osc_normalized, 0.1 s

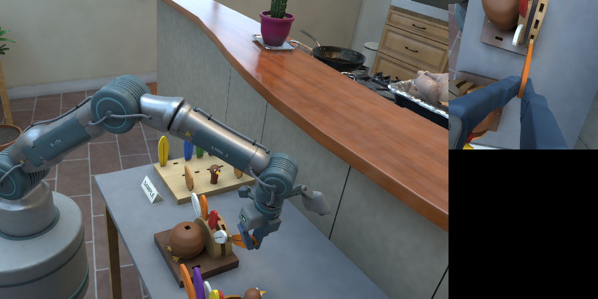R 211 -627 173, 12 16 -98, 84 -55 1, 7. Base. Camera -542 -868 912, 78 36 -52, 47 -88 9

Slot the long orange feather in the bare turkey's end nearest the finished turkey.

[0.008, 0.018, -0.014, 0.005, 0.020, -0.014, 1.00, 0.000, 0.000, 0.000]
